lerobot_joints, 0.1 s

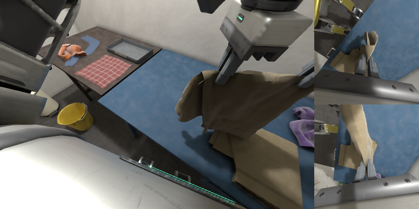R joints 111 53 -85 109 -70 106 -47, 388 -220 1090, 0 0 -100, 96 28 0, 7. L joints 114 7 -84 95 114 -96 17, 336 -47 1090, 0 0 -100, 96 28 0, 8. Torso joints 387. Base. Head 20 55. Camera 108 25 1249, 54 20 -82, 34 -94 0
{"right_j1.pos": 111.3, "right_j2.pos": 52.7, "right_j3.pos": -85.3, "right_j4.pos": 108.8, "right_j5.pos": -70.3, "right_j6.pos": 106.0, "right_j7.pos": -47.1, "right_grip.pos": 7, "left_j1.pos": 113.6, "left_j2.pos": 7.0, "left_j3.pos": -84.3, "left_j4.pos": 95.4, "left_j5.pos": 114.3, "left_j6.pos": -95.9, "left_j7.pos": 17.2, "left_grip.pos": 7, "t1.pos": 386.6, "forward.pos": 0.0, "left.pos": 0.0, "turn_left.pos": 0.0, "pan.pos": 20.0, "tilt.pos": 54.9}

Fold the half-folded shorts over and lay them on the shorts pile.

{"right_j1.pos": 111.4, "right_j2.pos": 52.6, "right_j3.pos": -85.3, "right_j4.pos": 108.8, "right_j5.pos": -70.3, "right_j6.pos": 106.1, "right_j7.pos": -47.1, "right_grip.pos": 4, "left_j1.pos": 113.7, "left_j2.pos": 7.1, "left_j3.pos": -84.2, "left_j4.pos": 95.4, "left_j5.pos": 114.3, "left_j6.pos": -96.0, "left_j7.pos": 17.2, "left_grip.pos": 3, "t1.pos": 386.6, "forward.pos": 0.0, "left.pos": 0.0, "turn_left.pos": 0.0, "pan.pos": 20.0, "tilt.pos": 54.9}
